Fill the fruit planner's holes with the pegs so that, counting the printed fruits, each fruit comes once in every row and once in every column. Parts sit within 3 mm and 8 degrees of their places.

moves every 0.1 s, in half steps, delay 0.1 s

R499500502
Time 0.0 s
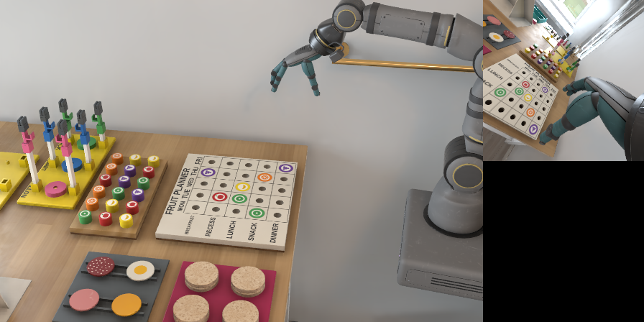C535 R534671578500600500404500527080t513490603i520589604m505590605e633638549

hold
Ri501500500
Rm501500500
Ri502500500m502500500
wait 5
B503501501
B512505503
B525510507
B538515510
B548519513
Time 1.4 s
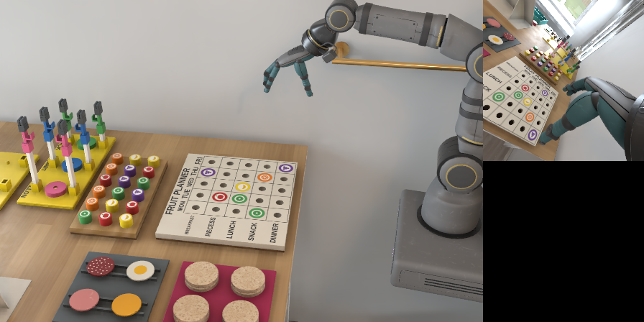C535 R525671575500600500403500525080t513490603i520589604m505590605e624638548

B555523515
B560525517
B562526517
B562526517
B559524516
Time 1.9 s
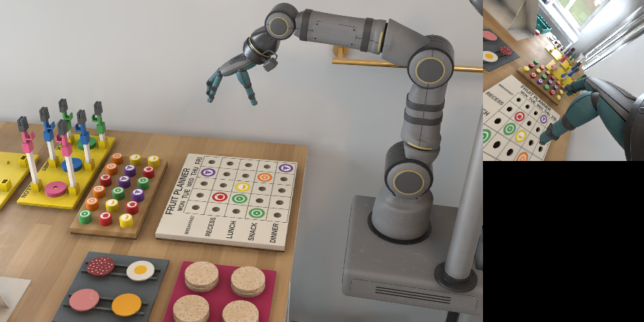C535 R491672564500600500402500520080t513490603i520589604m505590605e592638542

B553522514
B544518512
B533514509
B521508506
hold
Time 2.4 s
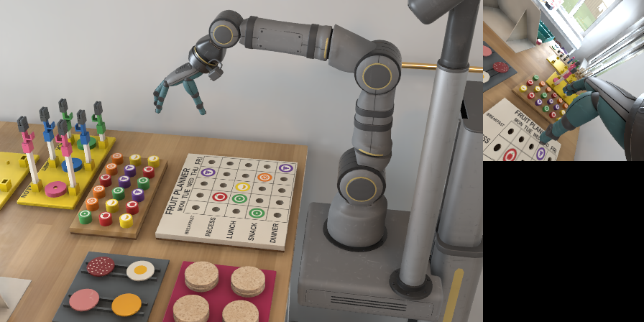C535 R467672554500600500401500516080t513490603i520589604m505590605e570638537

hold
hold
hold
hold
R492504507500502500500t500503501i500494501m500497500
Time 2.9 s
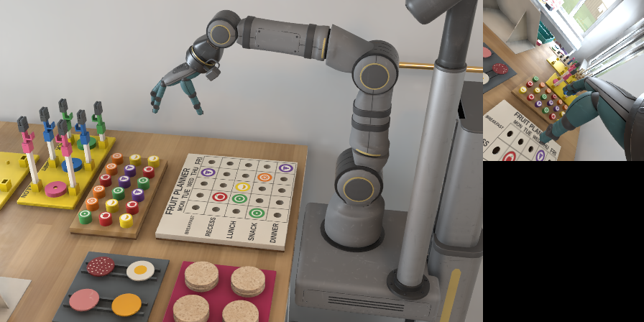C535 R468672555500600500401500516080t513490603i520589604m505590605e570638537

R488510513500504500500t500508501i500489501m500491500
R474524528500510500500t500511501i500486501m500488500
R462536541500516500500t500512500i500488500m500488500
R445550557500522500500t500511500i500489500m500488500
R433562570500528500500t500511500i500497500m500488500
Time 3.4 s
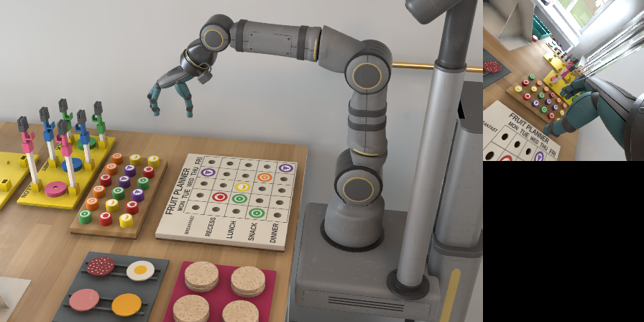C535 R462676560500600500403500523056t513504605i520571606m505574605e564638538

R423570580500530500500t500506500i500496500m500495500
R418576583500532500500t500505500i500497500m500496500
R417576585500534500500i500498500
R417578585502534501500t501514498i500494499m500492498
R417578588502534501500t500501500i500498500m500499500
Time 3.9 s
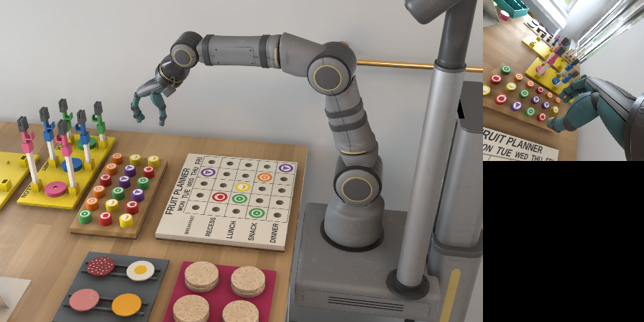C535 R446691577501600499411501545039t513514604i520566605m505565605e545642543

R418578586502534501500t500499500i501500500
R418578586502534501500i500502500
R418580583502534501500
R419586582502534501500
R423590577500534503500
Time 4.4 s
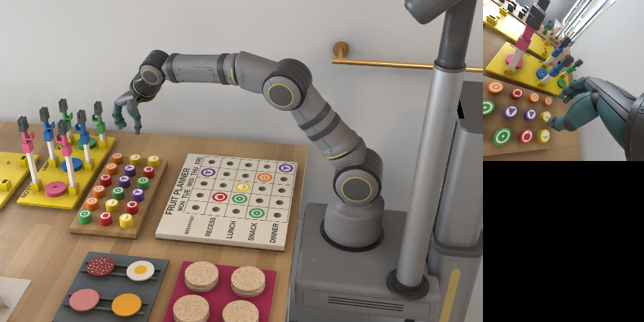C535 R429708594501600500424501565040t513513604i520566605m505566605e523657549

R435592567500532503500
R448590553502528501500
R465580536502524501500
R480568520502518501500
R493546510
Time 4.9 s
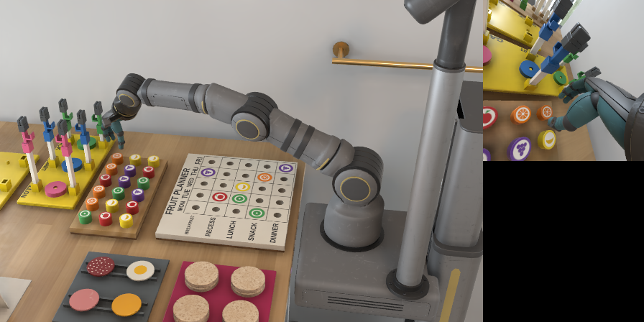C535 R419726604501600500438500579040t513513604i520566605m505566605e510679555

R498528503
R500514500
hold
hold
hold
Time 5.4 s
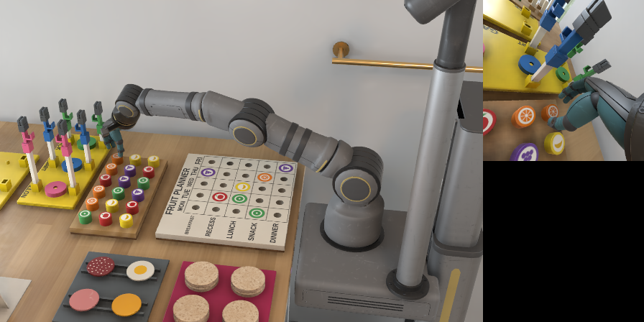C535 R418730604500600500440500580040t513513604i520566605m505566605e509680555

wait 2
R503510500t500502500i500499500m500499500
R504522498t500507499i500497500m500497499
R504532498t500502500i500499500m500499500
R503532500t500506500i500497500m500497500
R502526501t500500501i500498500m500499500
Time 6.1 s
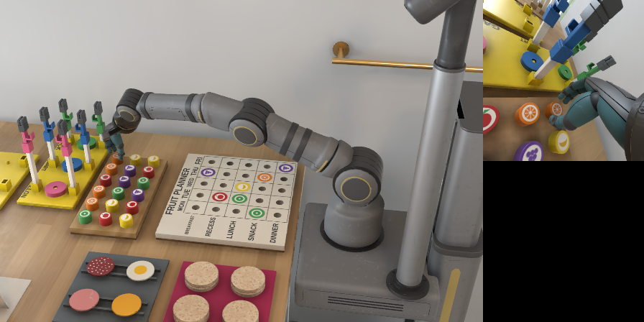C535 R419734604500600500440500580034t513517604i520564605m505564605e509680554

R502518501t500503500i500495500m500495500
Rt500504500i500495500m500495500
Ri500495500
Rt500504500i500495500m500495500
R499498502t500499500i500501500m500495500
R500492500t500504499i500499499m500499499
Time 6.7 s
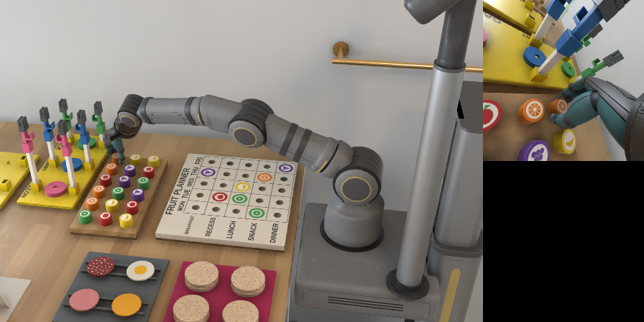C535 R419736604500600500439500580025t513520605i520558606m505558605e509680554

R500482500t501510498i499496499m500498499
R500466500t501514497i499494499m500497498
R504452501t501512497m500496498
R520442500t500512497i500493499m500494498
R543438500
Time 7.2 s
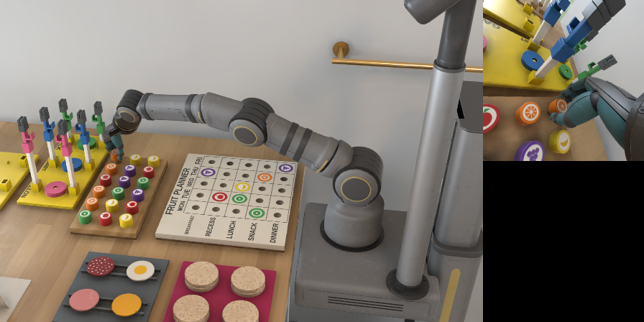C535 R419731604500600500439500580023t513522604i520559605m505558605e510677554

R580450497500502500500i499493498
R608464496t501512497
R630482493498502499500
R638494493t501513496
R640500492
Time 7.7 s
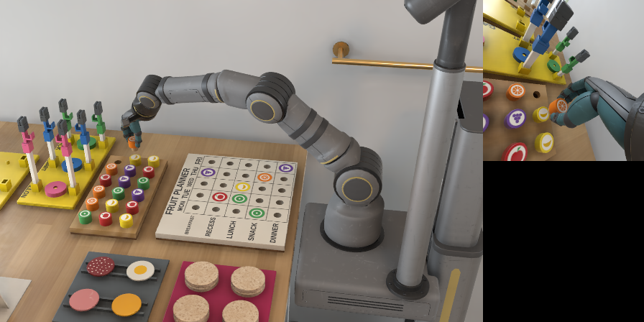C535 R437722603499600500440499580023t513522604i520558605m505558605e525655547

R639502494
R638502493
R638502493500502497500
R638502493
R638500493
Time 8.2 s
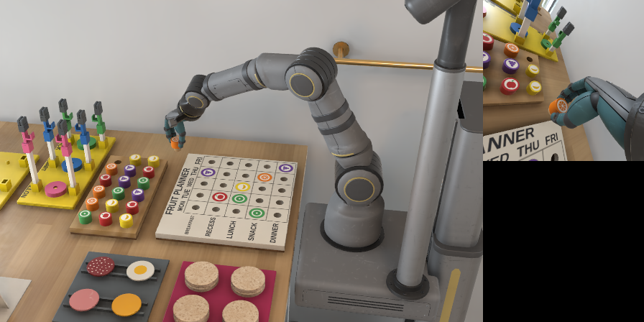C535 R466722602499600500441499580023t513522604i520558605m505558605e545642543

R636500495
R636502495498502499500
R635506496
R631512495
R608526496
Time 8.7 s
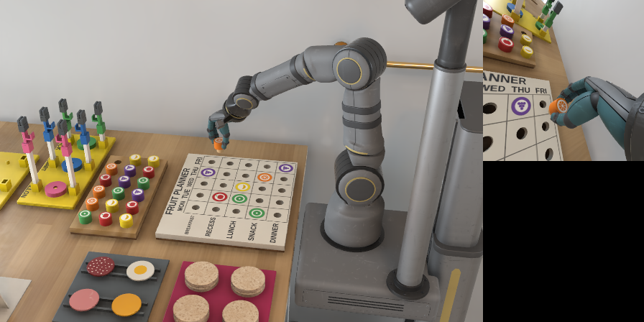C535 R494723601499600500441500581023t513522604i520558605m505558605e570638541

R578540496
R544544498
R520540500
R504526501t502513497i499493498
R500516500
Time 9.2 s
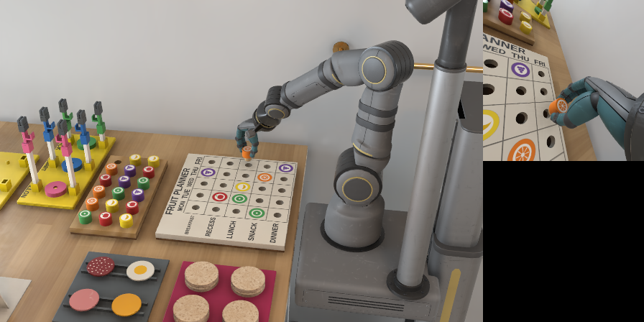C535 R507730600500600500442500581023t513522604i520558605m505558605e574638540

R497508500
hold
hold
R499500502
hold
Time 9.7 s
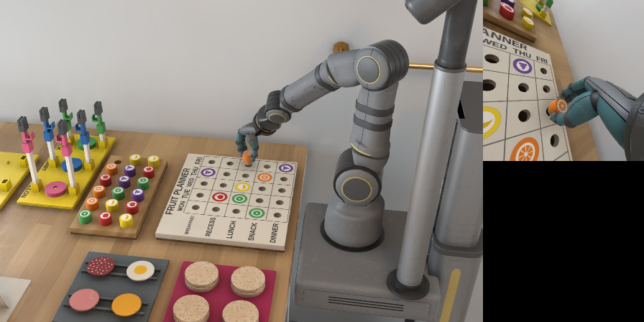C535 R507732600500600500442500581023t513522604i520558605m505558605e573638540

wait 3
R500502500
R500506500
R500512500
R499514502
R497516500
R497514500
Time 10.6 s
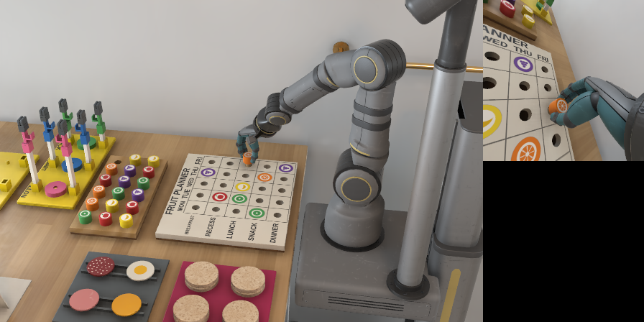C535 R507734600500600500442500581023t513522604i520558605m505558605e571638540

R500514500
R500514500t501511497i499494499
Rt500505499i500497499m500498499
Rt500499500i500501500m500501500
Rt500499500i500501500
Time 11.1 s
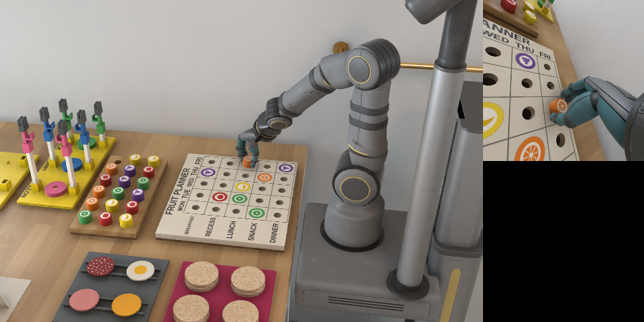C535 R507736600500600500442500581025t513521604i520559605m505559605e568638541

Rt500499500i500502500m500502500
Rt500498500i500502500m500502500
Rt500495500i500504500m500505500
Rt500493500i500506500m500506500
Ri500504500
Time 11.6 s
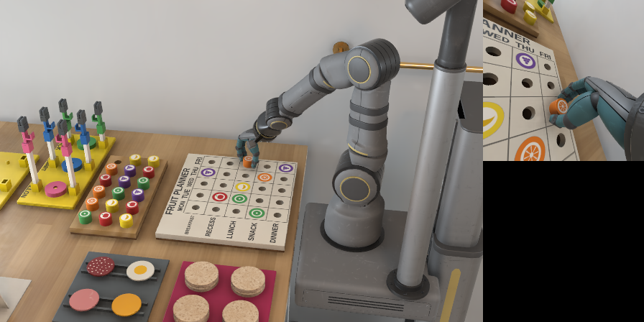C535 R507736600500600500442500581035t513516604i520563605m505564605e568638541

hold
R499492502i500501500
R499474502
R491456498
R474440491
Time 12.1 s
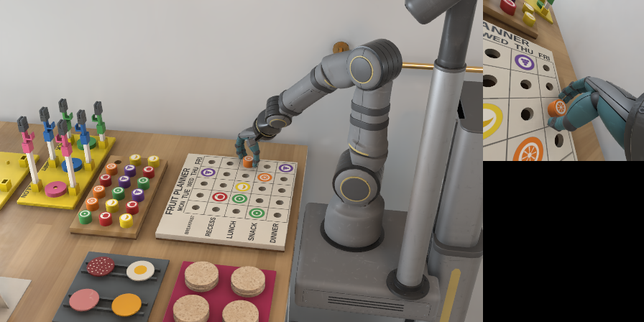C535 R507733600500600500442500581040t513513604i520566605m505566605e571638540

R449438482
R416450472
R390468463
R374486458
R369496455500498500500
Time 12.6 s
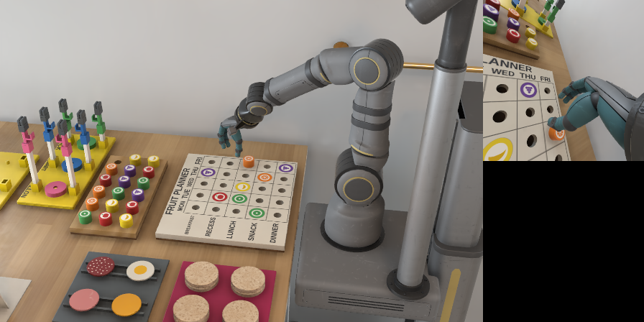C535 R491724595501600500442500581040t513513604i520566605m505566605e567638540

R367500453
R367500453
R367500453
R369500455
R369502455
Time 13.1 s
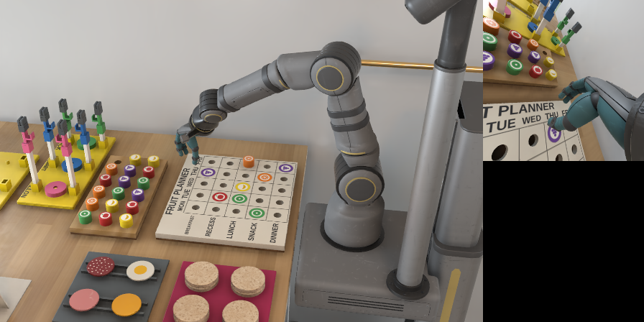C535 R464724585501600500441501581040t513513604i520566605m505566605e546641540

R369502455
R369500455502498501500
R369500455
R371500456
R372502457
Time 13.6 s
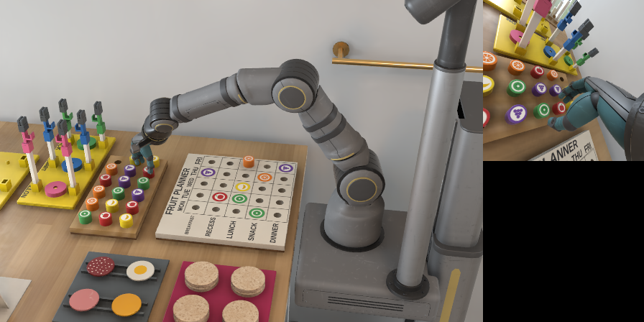C535 R437724575501600500441500580040t513513604i520566605m505566605e527652539

R374504458499498502500
R386510462
R412520471
R440524480
R467522490
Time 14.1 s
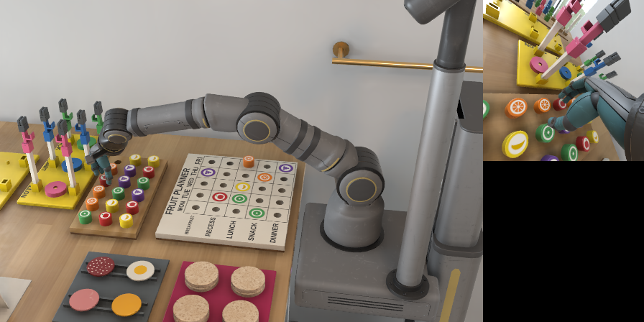C535 R416727568501600500440501580040t513513604i520566605m505566605e511671539

R485516496
hold
hold
hold
R502498501
hold
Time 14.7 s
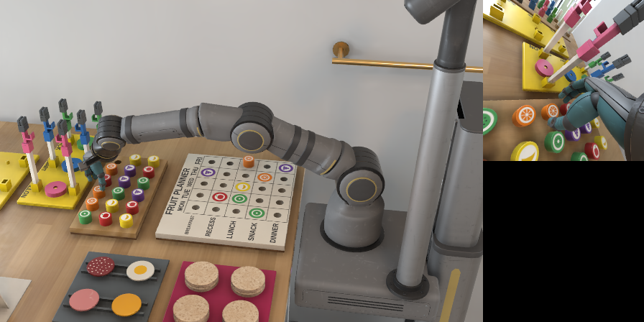C535 R414729567501600500440500580040t513513604i520566605m505566605e509674539

hold
R502510501t500502500i500499500m500499500
R502522501t500503500
R502532501t500508499i500497500m500497500
R502534501t500504500i500496500m500496500
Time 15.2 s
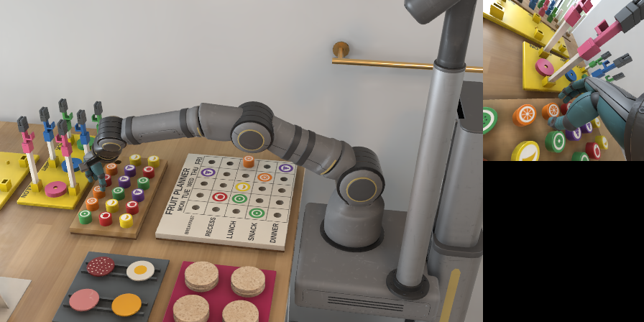C535 R414731567500600500440500580038t513515604i520565605m505565605e509674539

R502526501t500504500i500496500m500495500
R500518500t500503500i500496500m500495500
R500508500t500503500i500496500m500495500
Rt500503500i500496500m500496500
Rt500498500i500496500m500501500
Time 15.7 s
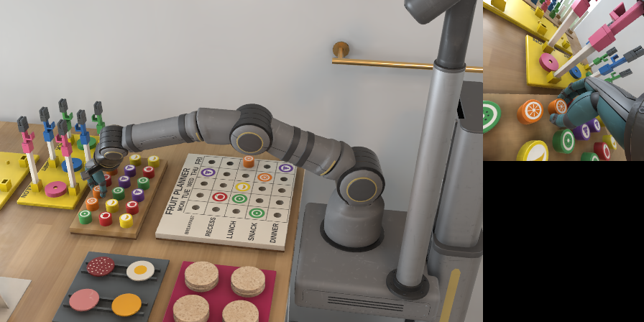C535 R414736567500600500440500580026t513520604i520559605m505559605e508675538

Rt500501500i499500500m500499500
R502492501t500507499i499498500m500497499
R502484501t501513497i499497499m500494498
R502466501t501510498m500496499
R503454500i500495499m500495499
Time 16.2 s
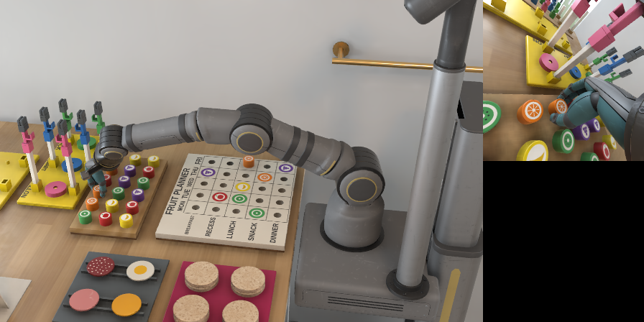C535 R414735567501600500440500580024t513522604i520559605m505558605e509674539

R520440497t500509498m500494499
R540436493
R575448486t500510498
R603466482
R624484478500502500500t501511498i499495499m499494498
